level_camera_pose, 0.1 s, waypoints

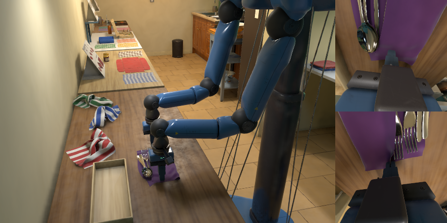R -82 721 1169, 0 100 0, -98 0 -20, 2. L -38 726 929, 0 100 0, 98 0 20, 0. Base. Camera 1540, -1 42 91, 100 2 0
R480680542500600500402500480002 L491681482500600500598500520000 B500500500

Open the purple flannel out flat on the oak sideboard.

R480680542500600500402500480003 L491680482500600500598500520000 B501500500
